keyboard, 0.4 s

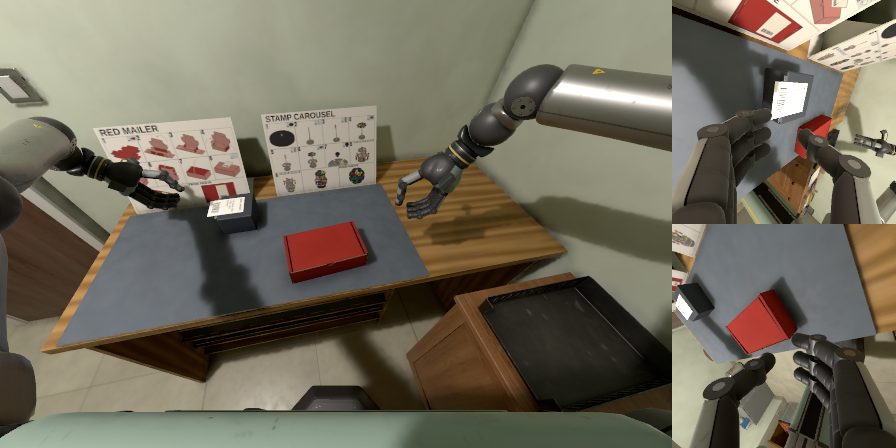R 180 393 418, -50 86 -3, 84 48 -24, 19, tips 0 -19 145, 23 18 146, 0 18 147, -23 18 146. L -483 440 513, 71 68 19, 65 -73 20, 30, tips 0 25 145, 23 -23 146, 0 -23 146, -23 -23 147. Base. Head 0 48. Camera 611, 0 75 67, 100 0 0

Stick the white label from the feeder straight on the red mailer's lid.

R> r1 s1 i1 q1 L> d21 f37 w18 i1 e3
